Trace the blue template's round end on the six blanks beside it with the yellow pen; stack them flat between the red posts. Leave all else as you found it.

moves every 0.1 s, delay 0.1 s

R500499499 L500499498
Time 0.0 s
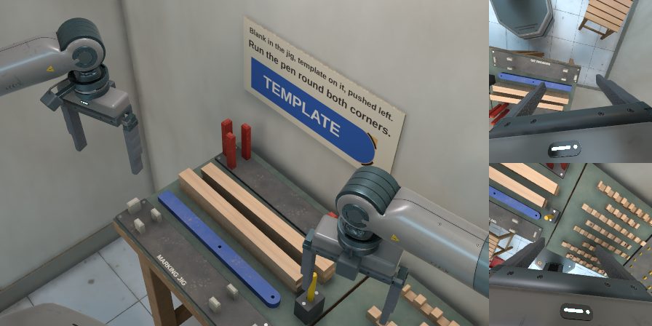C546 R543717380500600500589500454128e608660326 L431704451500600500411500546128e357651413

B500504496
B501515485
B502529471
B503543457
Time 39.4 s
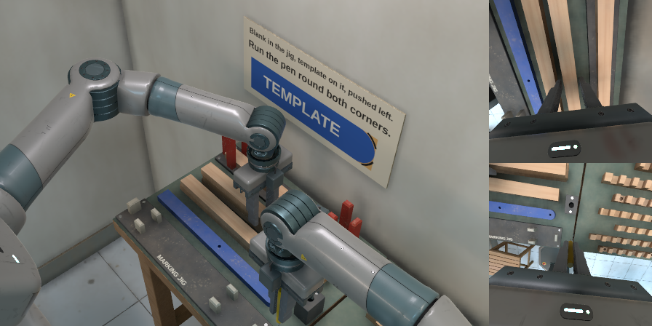C546 R516734383498600499567501425012e571669318 L509755457500600500573500569044e426676471

L500498499500500500460
hold
hold
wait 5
L499493500
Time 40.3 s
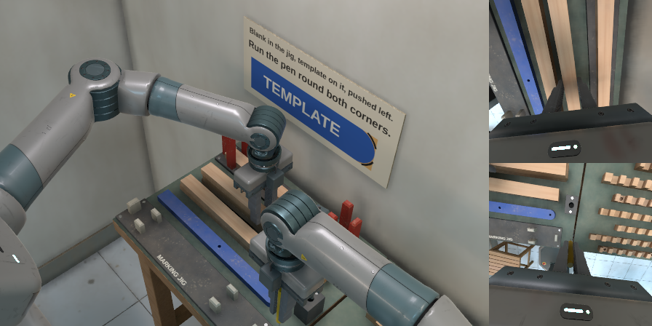C546 R516734383498600499567501425012e571669318 L509755457500600500573500569033e426676471

Re500500500 L498487499e501492499
L495481496e499488500
L488479491
L475483483
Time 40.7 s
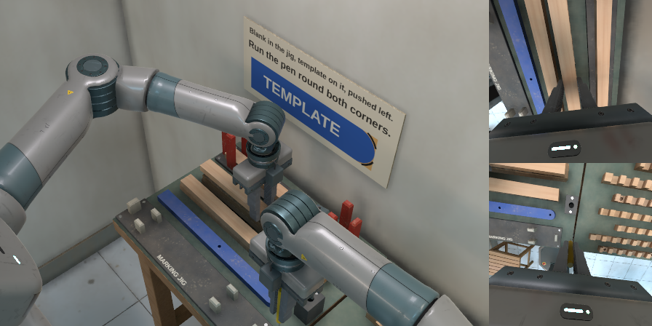C546 R516734383498600499567501425012e571668318 L508751456500600500573500569033e425673471

L461491474
L451498467500501500500
L446501463e468501509
L444502462499501501500e468499508
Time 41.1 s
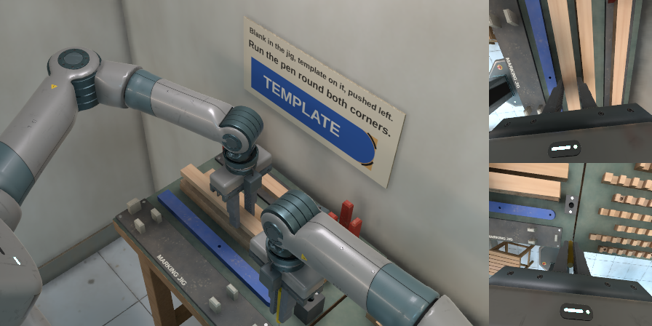C546 R516734383498600499567501425012e571668318 L495749447501600501573499568033e417671473

L444502462499501501500e471499506
L446503463
L451502466499501501500
L463503473
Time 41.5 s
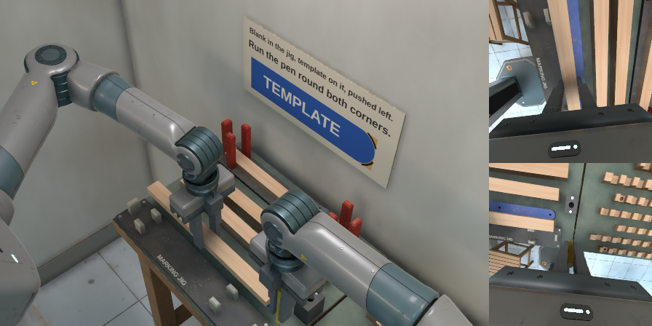C546 R516734383498600499567501425012e571668318 L477750434501600501574499568033e405671475

L475503480
L487502489
hold
hold
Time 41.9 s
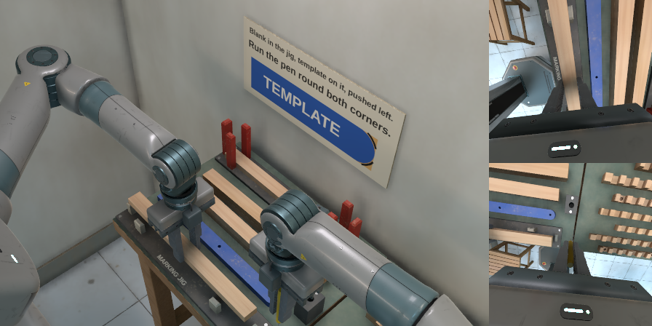C546 R516734383498600499567500425012e571668318 L469751428500600500574500567033e401672476

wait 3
L500499498
L500500498
hold
hold
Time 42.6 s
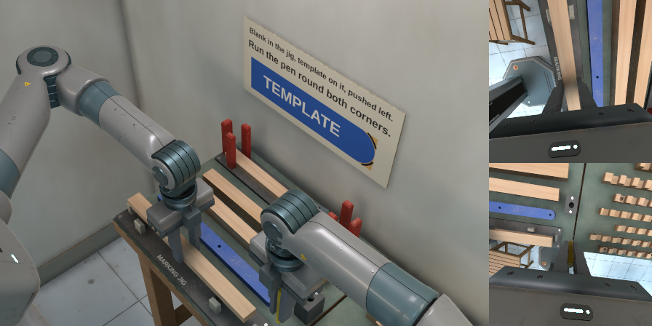C546 R516734383498600499567501425012e571668318 L469751427500600500574500567033e401672476

hold
L499505499
L499511500
L499518500
L499520499
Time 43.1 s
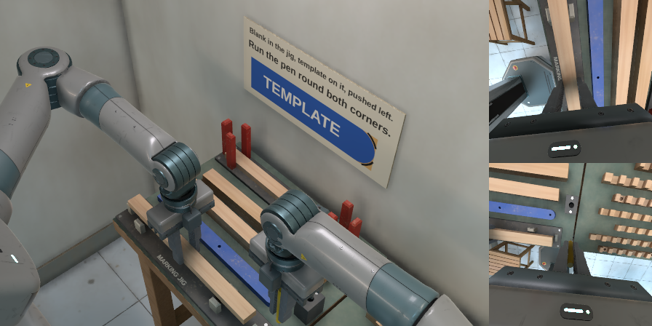C546 R516734383498600499567501425012e571668318 L469753427500600500574500567033e401674476

L499520499
L499518499
L499511500
L498505500
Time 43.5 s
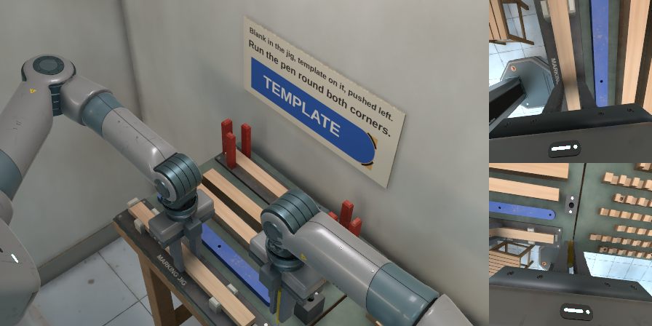C546 R516734383498600499567501425012e571668318 L469760428499600500574500567033e401678476

hold
hold
hold
L499499500500500500511
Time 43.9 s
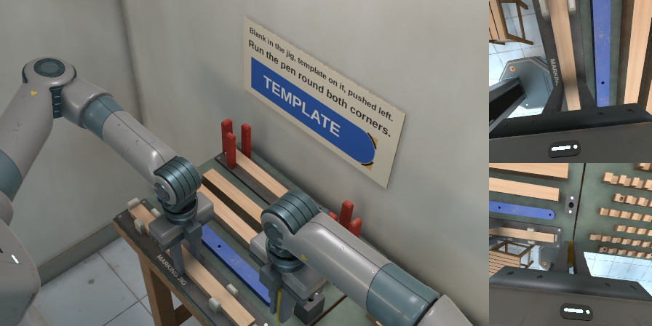C546 R516734383498600499567501425012e571668318 L469762428500600500574500567033e401679476

hold
hold
hold
L500498499
L500493499e502493500
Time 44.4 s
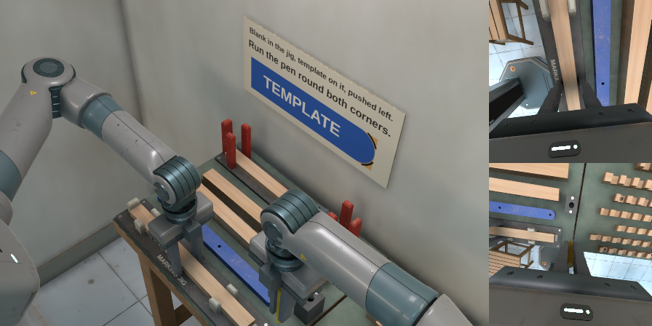C546 R516734383498600499567500425012e571668318 L468762428500600500574500567044e400679476

L500485499
L501474500
L503466503
L515470513
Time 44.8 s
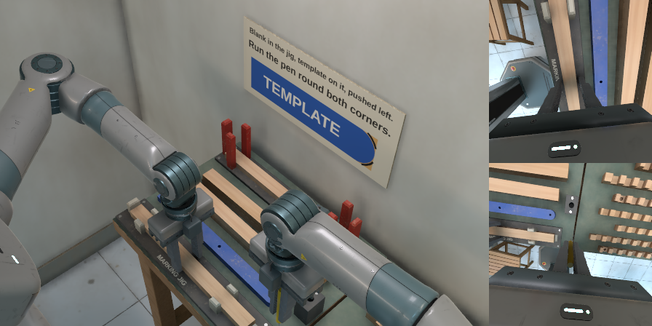C546 R516734383498600499567500425012e571668318 L468758428500600500574500567044e400676476

L527481524
L534494529
L533500528
L525502521
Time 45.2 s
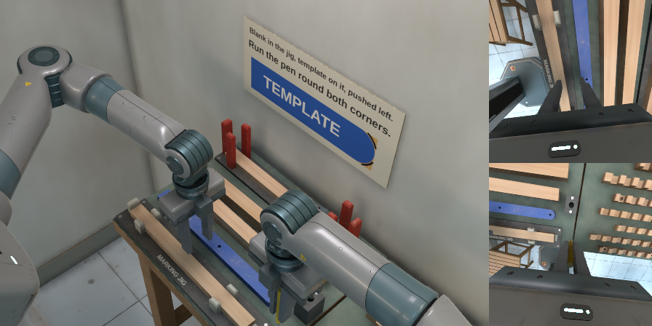C546 R516734383498600499567500425012e571668318 L476750435500600500574501567044e402672476

L516501514e511500498
L508500507e506499499
Le504497499
hold
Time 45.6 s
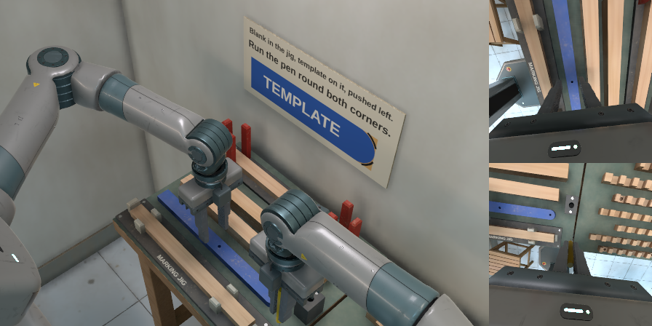C546 R516734383498600499567500425012e571668318 L483751442499600500574501567044e406672475

hold
hold
L500505499
L499514499
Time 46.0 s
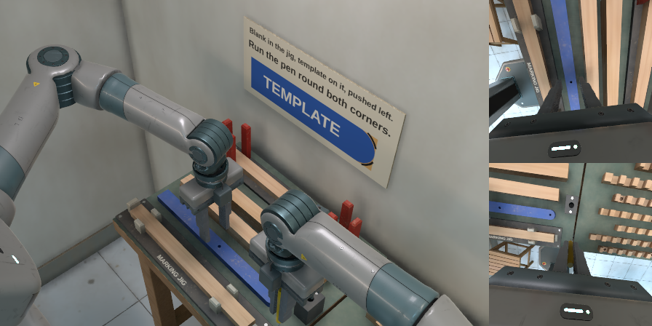C546 R516734383498600499567501425012e571668318 L483751442500600500574500567044e406671475

L499525499
L499530499
L499528498
L499522498
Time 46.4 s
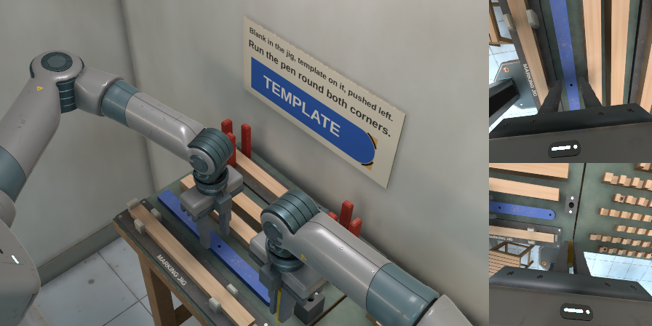C546 R516734383498600499567501425012e571668318 L483758442499600500574500567044e407676475

L500512499501499499500
L500505499
hold
L499499499500500500460
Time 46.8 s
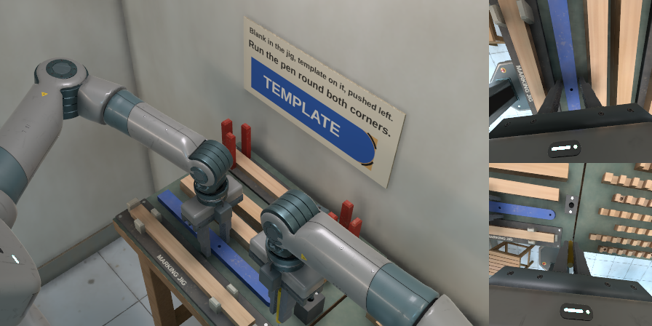C546 R516734383498600499567501425012e571668318 L483764442500600500574500568044e407679475

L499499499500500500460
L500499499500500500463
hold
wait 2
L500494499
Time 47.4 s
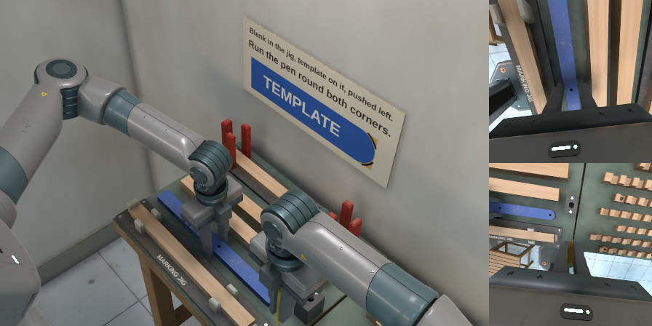C546 R516734383498600499567501425012e571668318 L483764442500600500574500568033e407679475

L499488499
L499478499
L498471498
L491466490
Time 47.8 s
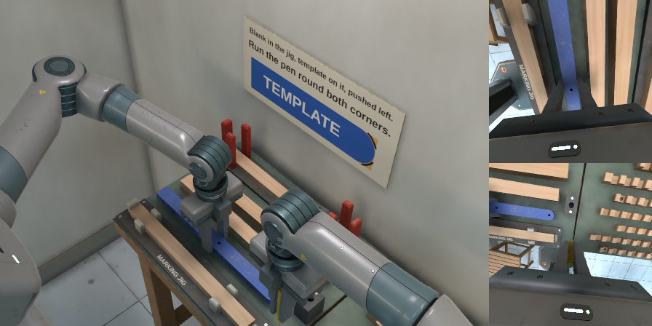C546 R516734383498600499567501425012e571668318 L483760442500600500573500568033e406678475

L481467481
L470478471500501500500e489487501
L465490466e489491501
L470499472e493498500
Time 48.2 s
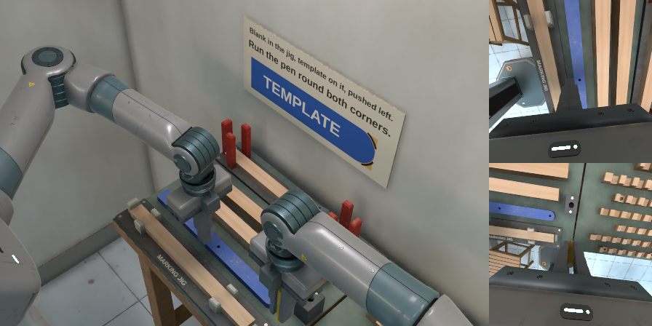C546 R516734383498600499567501425012e571668318 L476750435501600501574499567000e403672476

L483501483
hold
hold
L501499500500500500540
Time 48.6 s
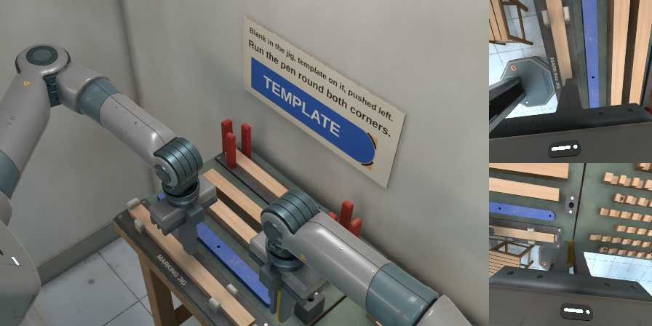C546 R516734383498600499567501425012e571668318 L471751429501600501574499567000e401671476

L506499505500500500540
L513499512500500500533
L522500521
L529500527
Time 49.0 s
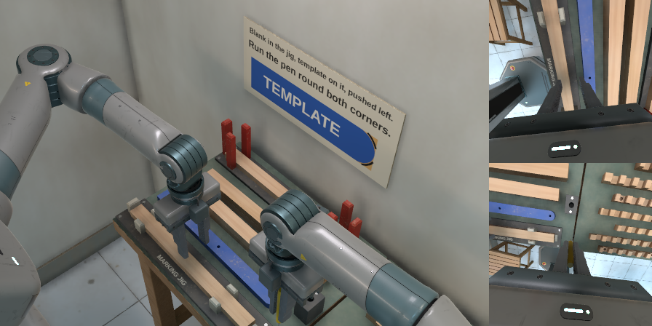C546 R516734383498600499567500425012e571668318 L473751432500600500574499567044e401671476

L528500526
L522500520500500500500
L512499511
L505499504
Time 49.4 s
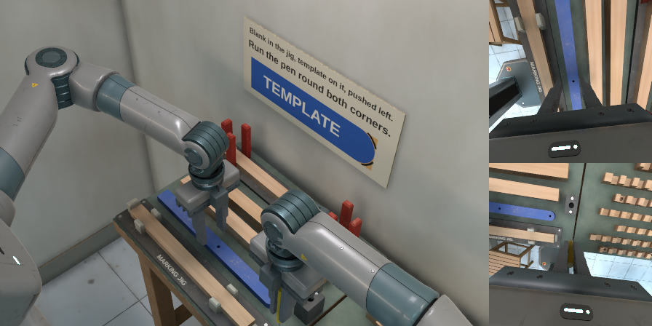C546 R516734383498600499567500425012e571668318 L482751441500600500574500567044e405672476

hold
hold
hold
L499506499
L499514499
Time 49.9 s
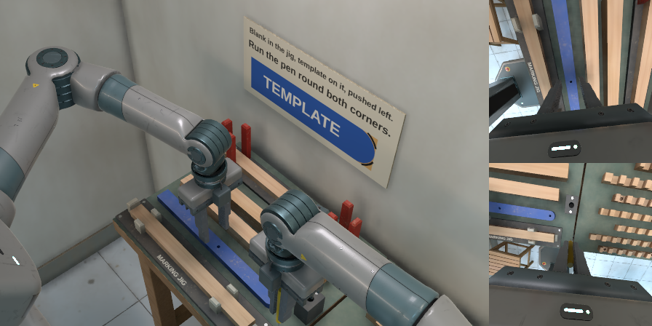C546 R516734383498600499567501425012e571668318 L483751441500600500574500567044e405672475

L499525499e503512500
L499530500501501500500
L499528500
L499522499
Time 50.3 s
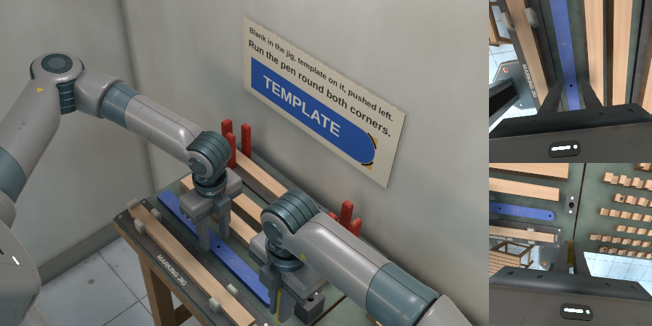C546 R516734383498600499567501425012e571668318 L482760442500600500574500567044e406676475

L500512499
L500505498
hold
L499500499500500500460
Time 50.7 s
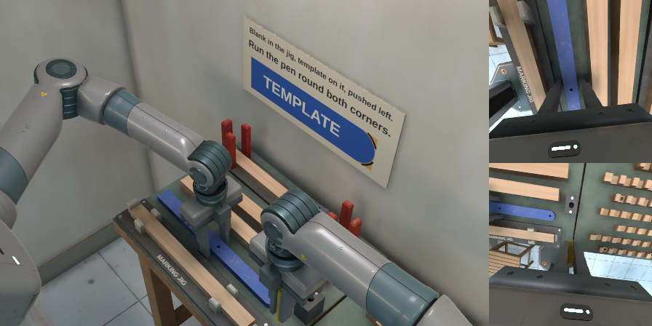C546 R516734383498600499567501425012e571668318 L482764441500600501575500567044e407679475

L499499499500500500460
L499499499500500500468
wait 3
L500494499
L500488499
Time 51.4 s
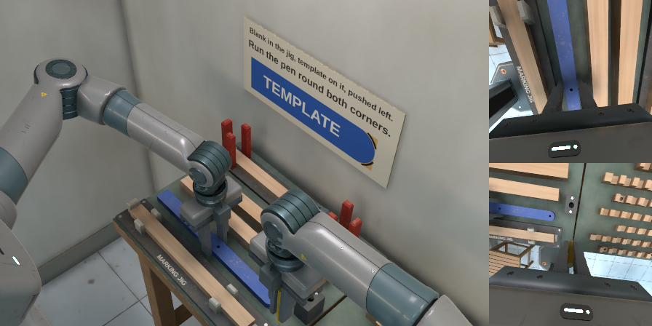C546 R516734383498600499567501425012e571668318 L482764441500600501575500567033e407679475

L500478499
L498471498
L491466491
L482468482
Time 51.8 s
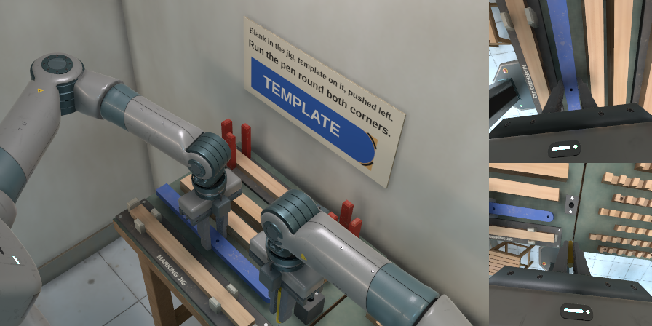C546 R516734383498600499567501425012e571668318 L482757441500600501575499567033e406676475

L471478471e489487501
L466489466e490492501
L469498470
L477501478
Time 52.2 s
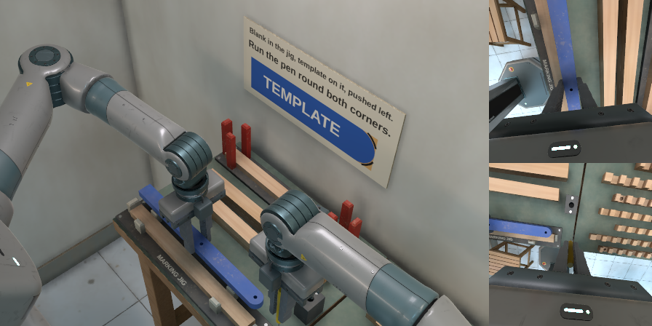C546 R516734383498600499567501425012e571669318 L473751432501600501575499567033e402672476

L487502488
L494501494
hold
hold
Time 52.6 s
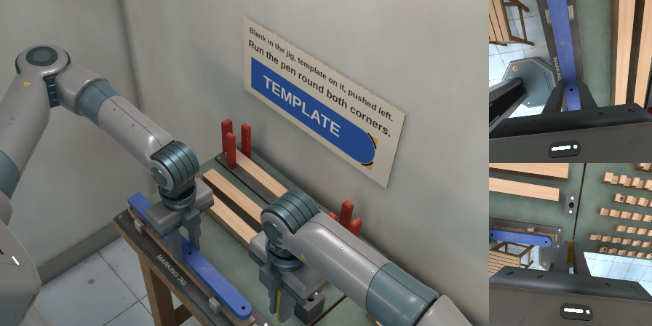C546 R516734383498600499567500425012e571669318 L469751428500600501575500567033e400672476

hold
L500505499
L500511499
L500515499
L500514499
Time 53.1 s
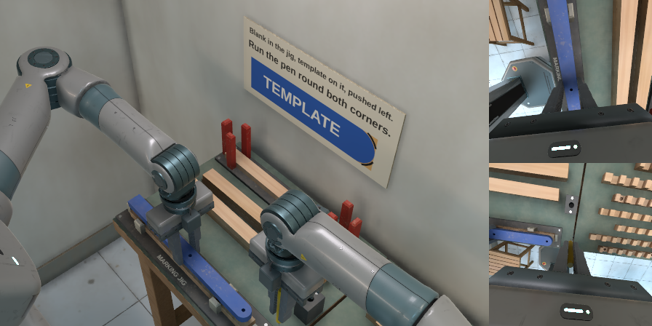C546 R516734383498600499567501425012e571668318 L469754428500600501575500567033e401673476

L499510500
hold
hold
hold
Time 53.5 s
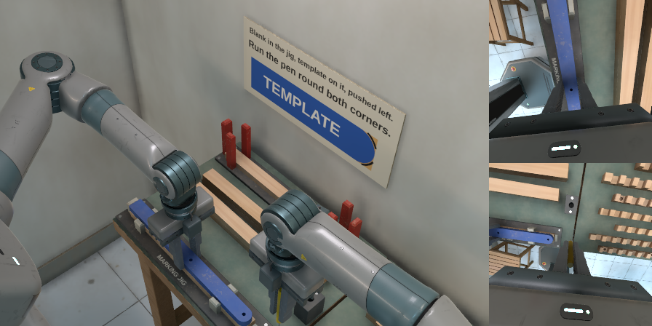C546 R516734383498600499567501425012e571668318 L469757428500600501574500567033e401676476

L498499500
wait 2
R495500505
R490502511
R482505522
R476508529
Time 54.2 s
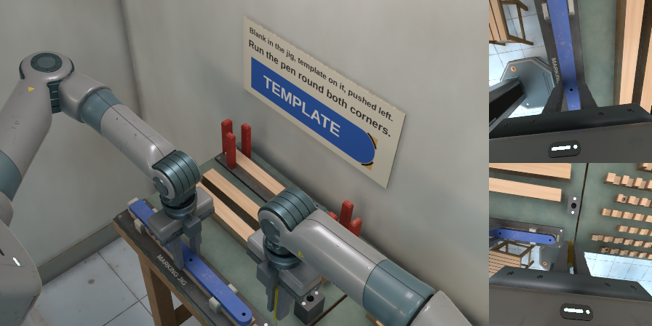C546 R514735385498600499567500425012e570669320 L469757428500600501574499567033e401676476

R474512529
R476514523
R482515514
R488514506
